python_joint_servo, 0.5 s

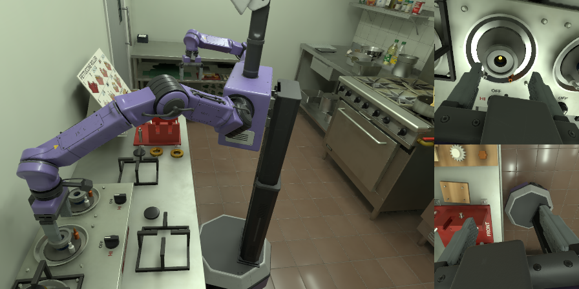R joints 155 84 42 124 60 125 -125, 387 -349 247, 0 0 -100, -87 -50 0, 94. L joints 138 41 -21 64 6 -72 0, 474 638 143, 0 -1 -100, 30 -95 1, 72. Torso joints 793. Base. Camera 8 1049 771, 11 -83 -55, -98 -19 9
right.servo_j([2.698, 1.461, 0.740, 2.159, 1.055, 2.183, -2.186])
right.gripper.move(0.094)
left.servo_j([2.402, 0.722, -0.365, 1.112, 0.112, -1.265, 0.002])
left.gripper.move(0.072)
torso.move(0.793)
base.move(0.000, 0.000, 0.000)

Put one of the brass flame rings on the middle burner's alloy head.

right.servo_j([2.699, 1.464, 0.739, 2.159, 1.052, 2.185, -2.189])
left.servo_j([2.686, 0.612, -0.395, 1.543, -0.089, -1.112, -0.186])
left.gripper.move(0.076)
